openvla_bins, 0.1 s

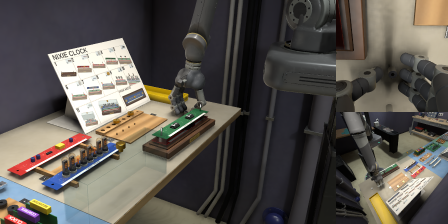R 74 -10 1445, -12 90 41, -84 -31 45, 28, tips 0 -28 175, 30 23 178, 0 24 179, -30 24 178. Base. Camera 541, 3 -93 -36

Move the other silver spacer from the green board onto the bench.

128 124 126 128 128 128 58 128 124 128 128 132 128 128 131 128 128 132 128 128 128 128
